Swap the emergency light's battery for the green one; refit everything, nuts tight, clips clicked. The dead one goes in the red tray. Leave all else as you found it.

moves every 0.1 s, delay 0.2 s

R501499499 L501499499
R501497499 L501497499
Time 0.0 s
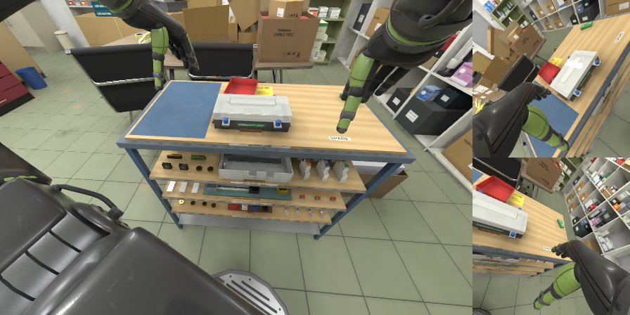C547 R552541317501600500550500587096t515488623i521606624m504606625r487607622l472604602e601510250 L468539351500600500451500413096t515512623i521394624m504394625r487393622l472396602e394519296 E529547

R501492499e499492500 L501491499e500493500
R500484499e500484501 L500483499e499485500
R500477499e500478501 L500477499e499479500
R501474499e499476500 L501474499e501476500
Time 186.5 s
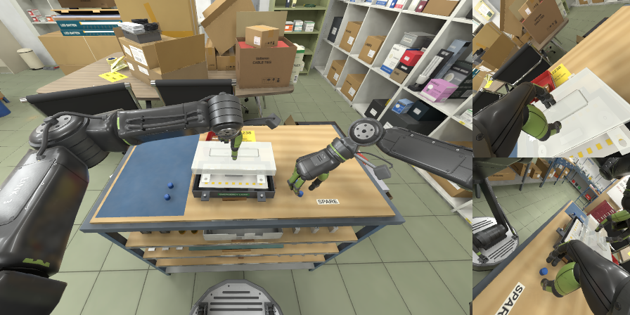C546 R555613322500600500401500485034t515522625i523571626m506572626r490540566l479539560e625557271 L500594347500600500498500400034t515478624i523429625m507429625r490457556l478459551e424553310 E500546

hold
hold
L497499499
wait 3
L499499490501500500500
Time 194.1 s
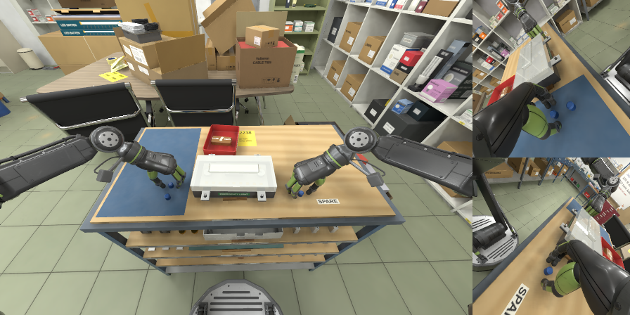C546 R555618322500600500401500487034t515522625i523571626m506572626r490540566l479539560e625559271 L446618332500600500401500487034t515478625i524429625m506428625r490460566l479461560e377563272 E500546

Rt500505500i500493500m500494500 Lt500495500i500505500m500504500
Rt500505500i500493500m500494500 Lt500496500i500505500m500504500
Rt500504500i500493500m500494500 Lt500496500i500505500m500504500
Rt500505500i500493500m500494500 Lt500495500i500505500m500504500
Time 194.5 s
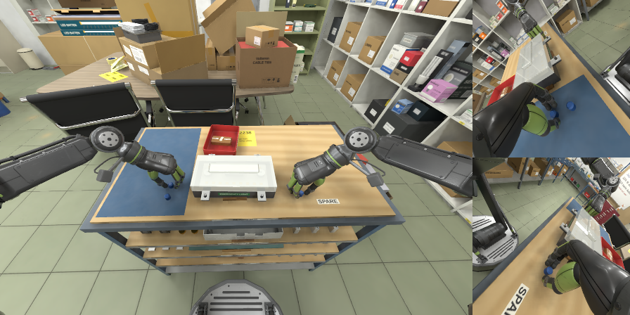C546 R555618322500600500401500487017t515530625i524562626m506563626r490540566l479539560e625559271 L446618332500600500401500487020t515470625i524436625m506434625r490460566l479461560e377563272 E500546

Rt500501500i500492500m500494500 Lt500495500i500505500m500504500
Rt500503499i500497499m500498499 Lt500495500i500505500m500504500
Rt500508498i499496498m500497498r500500498l500500498 Lt500498499i500501499m500501500
Rt501514495i499497497m499497497r500500497 Lt500494498i499502499m500502499r500500499l500499499
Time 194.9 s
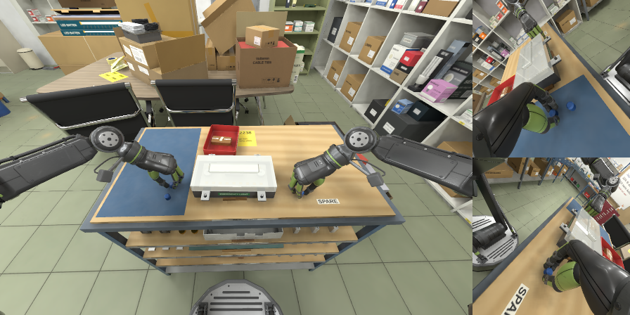C546 R555618322500600500401500487010t515531625i524555627m507558626r490540566l479539560e625559271 L446618332500600500401500487011t515466625i524441626m506438625r490460566l479461560e377563272 E500546

Rt501514496i499495498m499495498l501500497 Lt501489496i499504498m500504498r500500497l500500497
Rt501514496i499494498m499493497r500500497l501501497 Lt501488496i499505498m500505497l501500497
Rt501512497i498493498r500500497 Lr500500497l501500497
Rr500500497l500500498 Li499506499m500506498r500500497l501499497
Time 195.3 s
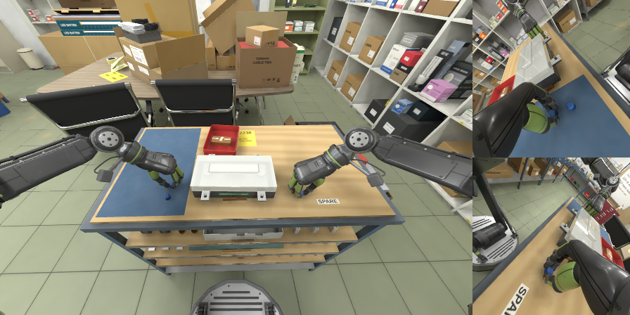C546 R555618322500600500401500487008t515534624i524555626m506559626r490540564l479539557e625559271 L446618332500600500401500487009t516464624i524442625m506438625r490460564l479461558e377563272 E500546

Rr500500497l500500498 Lr500500497
Li498506498r500500497l500500498
R500497499r500501497l500501498 L500497500r500500497l500500498
R500486499 L500487500
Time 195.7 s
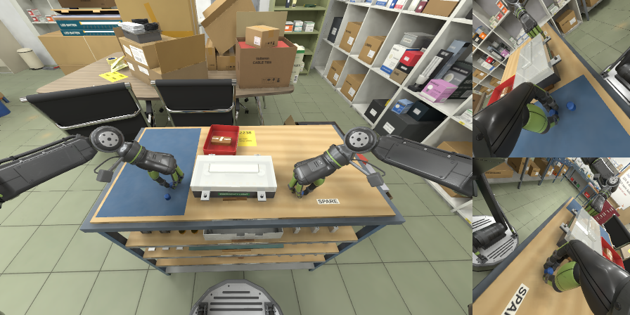C546 R555618322500600500401500487008t515534624i524555626m506558626r490540560l479540554e625559271 L446618332500600500401500487009t516464624i524443626m507438625r490460561l479460555e377563272 E500546

R500474499r500501498l500501498 L500475499
R499465499 L500467499r500499498l500499498
R497462498r499501498l500501498 L501464500t500491498i499504499m499505498
R487466495e498487506 L508465505t500493498i500503499m499504498
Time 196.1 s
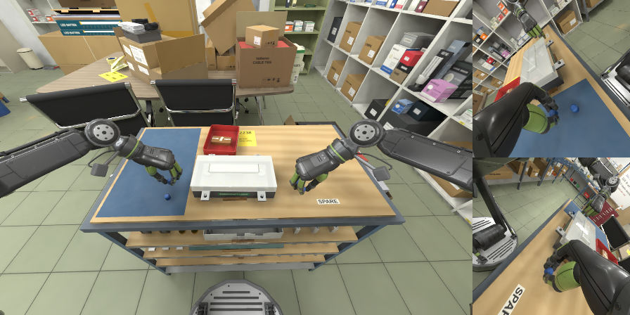C546 R555611322500600500401500487008t515534624i524555626m506558626r491541557l479541552e625558271 L446611332500600500401500487009t516464624i523443625m507439625r490460558l479460553e377562271 E500546

R474473493 L516470512r499498499l500499499
R461485490 L526483521l500499500
R452495488 L535494528e527497538
R448501487 L539500531e530498537
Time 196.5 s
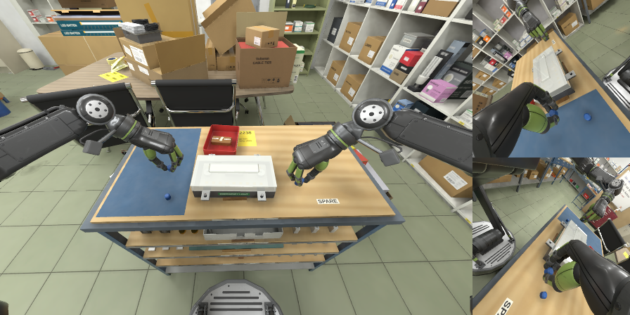C546 R547598320500600500401500487008t515534624i524555626m506558626r490542556l478542551e624553274 L450598336500600500401500487009t515465624i524443625m506439625r490458556l478459551e379558276 E500546

R451501487 L539500530t501491497m500505498e533500535
R462503489 L539500529t501490497i499505499r500499499e535499533
R474506491 L537501528t501489497m500506498
R487504495 L528503521t501490497i498505498
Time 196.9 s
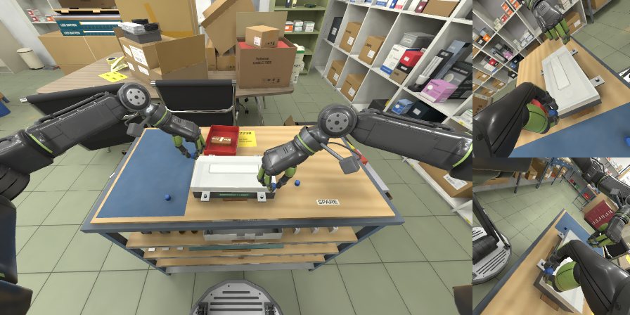C546 R526599315501600500401501487008t515534624i524555626m506558626r490542556l478542551e616552284 L467598348500600499401500487009t515464624i524442625m506439625r490458556l478458551e392558291 E500546

L518504512
L509504506
L503501502
hold
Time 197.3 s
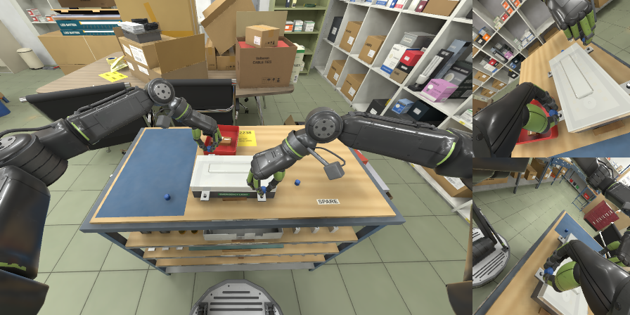C546 R521600314500600500401500487008t515534624i524555626m506558626r490542556l478542551e612552288 L478599357500600500401500487008t515464624i523443625m506439625r490457556l478458551e404558300 E500546

hold
R500499499
R500500499 L500500499
R500504499 L500504498
R500509499 L499509498
R500511499 L499511498500501500500
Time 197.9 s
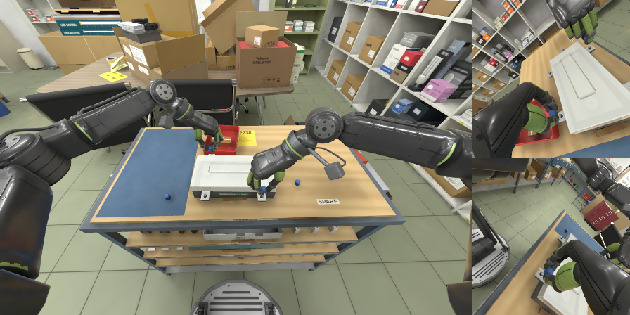C546 R521600314500600500401500487008t515534624i524555626m506558626r490542556l478542551e612552288 L478600357500600500401500487008t515464624i523442625m506439625r490457556l478458551e405558301 E500546

R499510500 L500510498
R500506500501500501500 L501506499
R500503500 L500503500
L499500500
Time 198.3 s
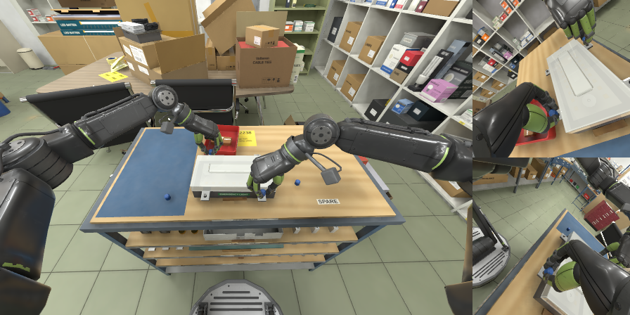C546 R521605314500600500401500487008t515534624i524555626m506558626r490542556l478542551e612554288 L478604357500600500401500488008t515464624i523442625m506439625r490457556l478458551e405561301 E500546

R498500499 L498500498
R498500498 L498500497t500490497m500506497
R499500497 L498500497
R500500497 L500500497
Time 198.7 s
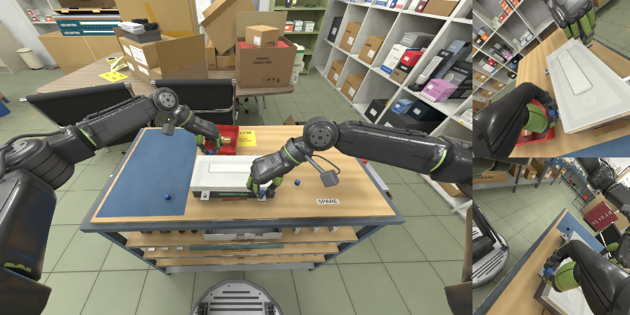C546 R521606314499600501401499487008t515533625i524555626m506558626r490542556l478542551e612555288 L478605357500600500401500488008t516464624i523442625m506439625r490457556l478458551e404561301 E500546

R501500498 L501500498
R501500499 L501500500
R501500501e499496501
R500502501e499498501 L500501500
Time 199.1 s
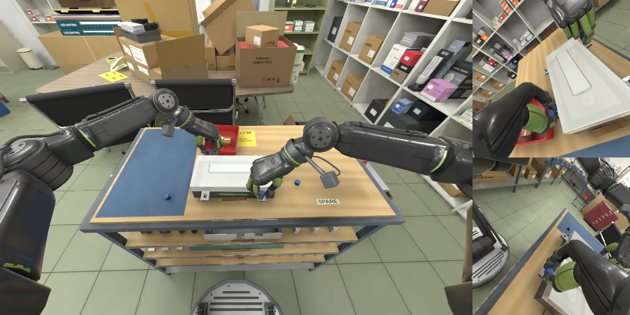C546 R521606314499600501401499487008t515533625i524554626m506558626r490542556l478542551e613555288 L478606357500600500401500488008t515464624i523442625m506438625r490457556l478458551e404561300 E500546

R499503499 L499503499
R499503499 L499503499
L499501499
hold
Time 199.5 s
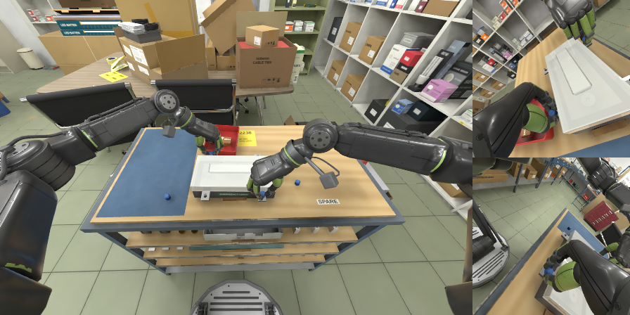C546 R521607314499600501401499487008t515533625i524555626m506558626r490542556l478542551e613555288 L478607357500600500401500488008t515464624i523443625m506438625r490457556l478458551e405562301 E500546

hold
R499500499t500506498i499497499m500497499 Lt500495499i500502500m500503499
Rt499500500i500499500m500499500 Lt499500500i500501500m500501500
Rt500498500i500502500m500502500 Lt500502500i500498500m500498500
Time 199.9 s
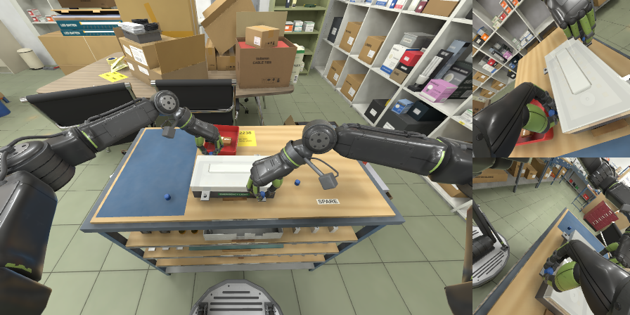C546 R521608314499600501401499487008t515533625i524555626m506558625r490542556l478542551e613555288 L478607357500600500401500488008t515464624i523443625m506438625r490457556l478458551e405562301 E500546

Rt500496500i500504500m500504500 Lt500504500i500496500m500496500
Rt500495500i500510500m500506500r500499502l500499501
Ri500509500r500499506l501497503
Rt500501500i500505500r500499505l501498505 Lt500502500i500498500m500501500r500501502l500501502
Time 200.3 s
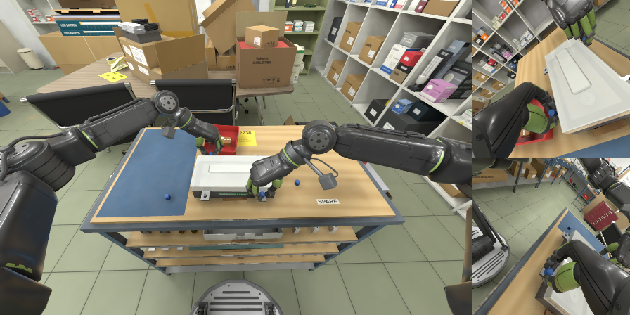C546 R521608314499600501401499487012t515531625i524557626m506560626r490542556l478542551e612555288 L478607357500600500401500488013t514466624i523441625m506436625r490457556l478458551e405562301 E500546

Rm501500500 Li500498500m500502500r500502506l500501503
R501494499r500500502l500500502 L500494499r500501504l501503504
R502486500500501500500r500500502l500500502 L500486501r500503504l501501505
R502485500t500506500i500493500m500494500r500500505l500500504 L500484501t501494500i500505500m501504500r500501506l501501505
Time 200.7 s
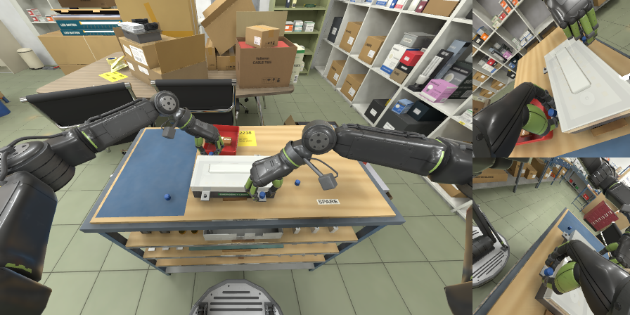C546 R521608314499600501401499487020t515529625i524564626m506564626r490541561l479539555e613555288 L478607357500600500401500488018t514469624i524437625m506435625r490458558l478459553e405562301 E500546

R501491500 L500490500
Rt500506499i500493499m500494499 L500497499i500505500m500504501
R500499499m500498499 Lt500497500i500504500m500504500l500500501
Rt500507498i499496499m500496499r500500498l501500499 Lt500499500i500501500m499500500
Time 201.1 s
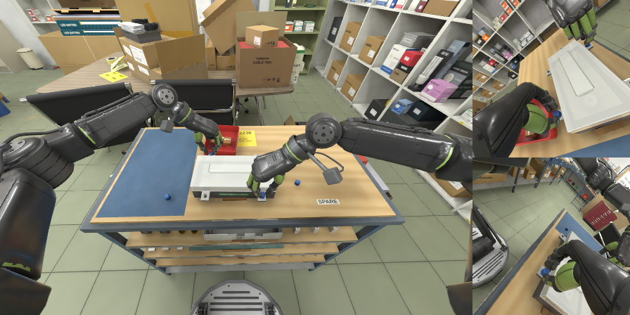C546 R522603314499600501401499488011t515534625i524559626m506560626r490541566l478539559e613553288 L478603358500600500401500488011t515466625i524440626m507439625r490460565l479461559e405560301 E500546

Rt500501500i500499500m500499500r500500499l501500500 Lt500495498i500503499m500502499r500500499l500500499
Rt500505499i499497499m500497499r500500498l500500499 Lt500499500i500501500m500501500r501500500l501500500
Rt500497501i500501500m500501500r500500501l500500501 Lt500495498i500503499m500503499r500500499l500500499
R500503499t500502499i500498499m500498499r500499500l501500500 L500503499t501492497i499505498m500505498r500500497l500499498
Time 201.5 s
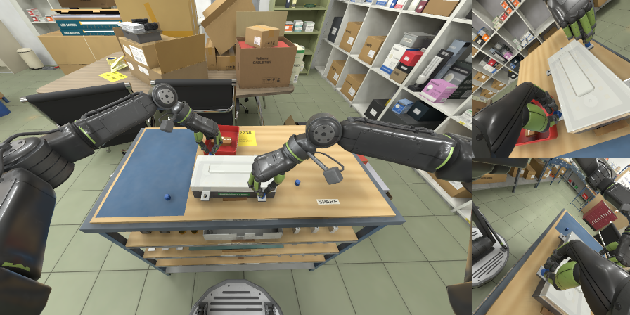C546 R522603314499600500401499488001t515539623i523555625m506556625r490541565l479539559e613553288 L478603357500600500401500488005t515462624i524444625m506441625r490460566l478461559e405560301 E500546

R500509499t500497501i500502501m500501501r500500501l500500501 L500509499t501488495i499506497m500506497l501500497
R500514499t500504499i500499500m500498500r500500499l500500499 L500514499t501491497r500500497l501499497
R501518500t501509497i499497499m500498500r500500497l500500497 L499518499t501495498i499503499m500501500r500500497e501506500
R502520500t501513496i499494498m500498500 L499520500t501500500i499501500m500497502r500500497l500500498e501505500
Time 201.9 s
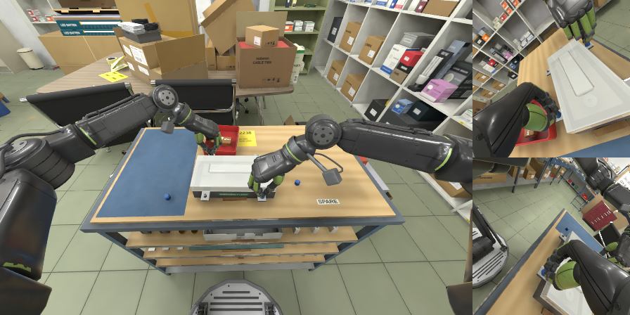C546 R521604314499600501401499488000t515540623i523554625m506554623r490540566l479539559e613554288 L478604358500600500401500488000t515456622i523447624m506447622r490460563l479460557e405561301 E500546

Rr500500497 Lr500499498l500500498
R502513501r500500497l501501498 L500513501t501500501
R501502501l501501498 L499503501
R500497501t502508497i499498499m500501502 L499497501t501501501i500501500m500496503l500500501
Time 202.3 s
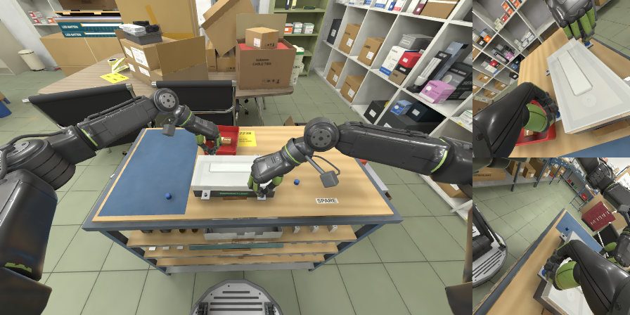C546 R521606316498600503401499488000t515541623i523552624m506551621r490540563l479539556e613555290 L478605359501600502401501488000t515456621i523446624m506448621r490460560l479460554e405562303 E500546

R500497500t501499500i500503500m500505503r500500502l501500501 Lt500507502i500497501m500493503r500500502
R500498500500500500500t500490501i500508500m500510503r500500504l500500503 L499498499t500512502i500492501m500491503l501502503
Rt499486502i501509501m500511503r500500504 Lt500512501i500491500m500490502l501502503
Rm500511503r500501503l499500503 Lt500508501m500493501r500500502
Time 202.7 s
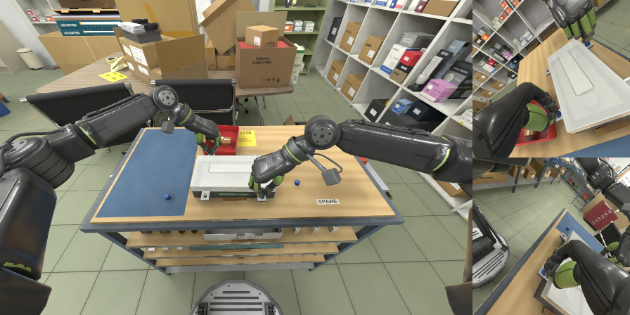C546 R522605314499600500401499488000t516544622i523554625m506553623r490540561l479540555e613555288 L478604358500600500401500488000t515458623i523445625m506446623r490459560l478460555e405560301 E500546

Rm500505501r500500502l500500502 Ll500500502
Rm500501500 Lr500500502
Rl500499501 Lm500501500r500500502
R500502499 L500502499m500501500l500499501
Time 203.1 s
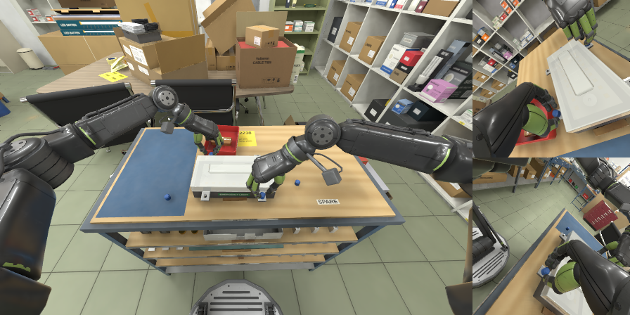C546 R522605314499600500401500488018t515530624i524563626m506564626r490541565l478540559e613555288 L478604357500600500401500488018t515470624i523437625m506436625r490459563l479462558e405560301 E500546

R500507499 L500507499r500500502
R500509499t500505500i500494500m500494500 L500509499t500494500i500503500m500505500
hold
Rt500505500i499493500m500494500 Li500504501m501500500
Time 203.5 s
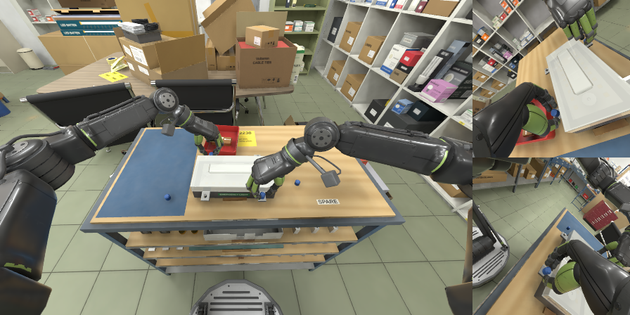C546 R522607314499600500401500488018t515530624i524563626m506564626r490540566l478539560e613555288 L478606357500600500401500488018t515470625i523437625m506436625r491459565l479461559e405561301 E500546

Rt500505500i499499499m500500499 Lt500495500i500499501
Rt500502499i499496498m500497498 Lt500497499i500501500m500503499
Rt501507498i499494498m500494498r500500499l501500499 Lt501492497i499503498m499507498r500500498l500500498
R500499499t502512496i499490498m500491497r500500497l501500497 Lt501491497i499506498m499508498r500500497
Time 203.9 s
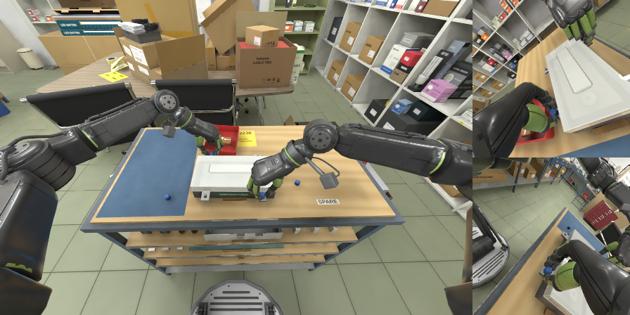C546 R522608314499600500401499488011t515534625i524560626m506561626r490540566l478539560e613556288 L478607357500600500401500488012t515464625i524438626m507437626r491459566l479461559e405562301 E500546

Rt502514495i498490497 Lt501491497m500508497l501500497
R500498499r500500497l501500497 L500498499r499500497
R500496499r500500497l501501497 L500496499r499500497l501499498
R500495499m499492496 Ll500500498
Rr500500497l500500498 L500496499t501490497r500500497l500500498
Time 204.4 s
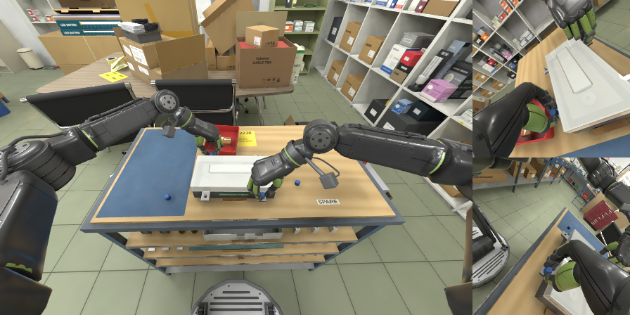C546 R522608314499600500401499488008t515535624i524558626m507559626r490540563l479539557e613556288 L478607357500600500401500488010t515464624i523439625m506439626r490459563l479461556e405562301 E500546

Rr500500497l500500498 Lt501489496i499506498m499508497l500500498
Lt501487496r500499497l500499498
Li499507498m499509497l500499498
Rr500501498l500501498 Lr500499498
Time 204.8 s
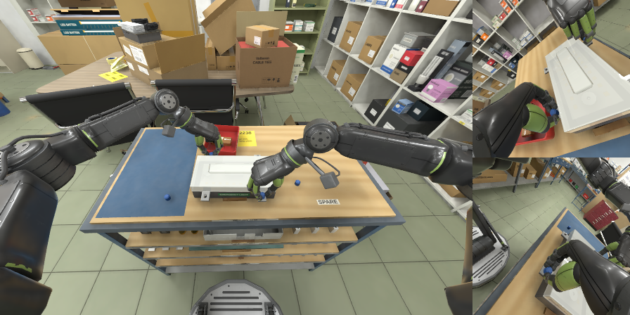C546 R522607314500600500401500488008t515535624i524558626m506559626r490540559l479540554e613556287 L478607357500600500401500488010t515464624i523439625m506439626r490460559l479460554e405562301 E500546

Lt501487495r500499498l500499499
Rt501507498i499496498m500496498r500501500l500500499 Lt500493498i499503499m500504498r500500499
R500499499t500501500i500499500m500499500r500499501l500499501 L500498498t500499500i500499500m500499500r500500501l500500501
Rt500498500i500502500m500502500 L500499498t500502500i500497500m500497500
R500499499t500496500i500504500m500504500 Lt500504500i500496500m500496500
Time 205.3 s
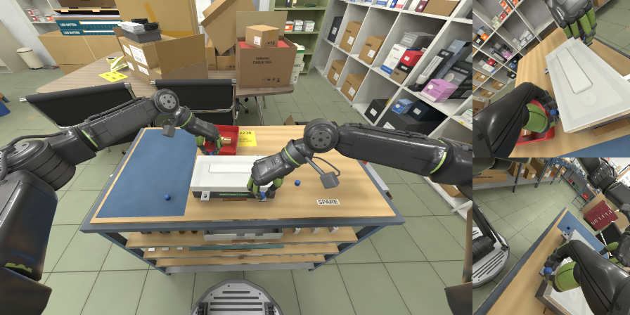C546 R522607314499600500401499488009t515535624i524558626m506559626r491541557l479540551e613556287 L478606357500600500401500488010t515464624i523439625m505439626r490458557l478459552e405562300 E500546

R500494499t500490499i499512499m500510499r500500502l500500502e500494501 L500494499t500512499i500490499m500490499r500500502l500500501
R501484499t500488500i499513499m500511499r500500502l500500503 L500484499t500512500i500491500r500501504l500500503
R506478501500501500500t500492500i500509500r499501504 L495478494500501500500i500494500r500501504l501502505e496487499
R515479506500503500500i500503500m500503500r500500504 L488479486500503500500m501498500r500500504e488488493
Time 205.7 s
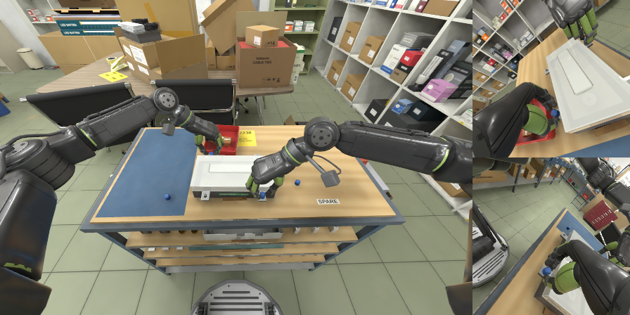C546 R522605314499600500401499488023t515528624i524566626m506566625r491540559l478540553e613554288 L478604357500600500401500488025t515472624i524432625m506432626r490459559l478459553e405561301 E500546

R525486513500506500500l500500502 L480486476500505500500m501500500r500499503l501501503
R536495520500509500500i500499500r500500502 L472494467500507500500r500500502
R542499523500511500500r500500502 L467499462500508500500r500500502l500500502
R544500524500511499500l500500502 L466500460500508500500
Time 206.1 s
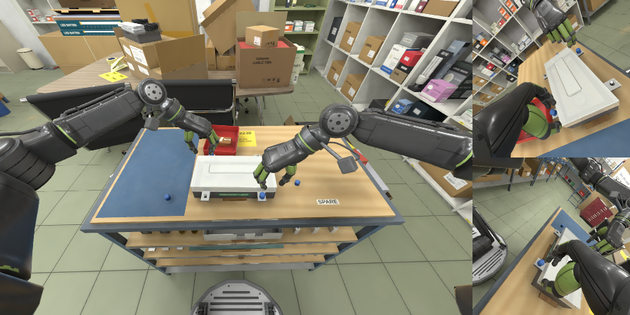C546 R530598319499600501400499494035t515522624i524572625m506572625r491540563l478540556e616551284 L472597350500600501400500493035t515478625i524429625m506428625r490459564l479461558e399558298 E500546

R542502523500510499500r500500502 L466500460500509500500r500501501
R539507521500510500500l501499502 L466500460499509500500e472498466
R530515517500508500500 L468502462499508500500
R516524509 L470506465499508500500
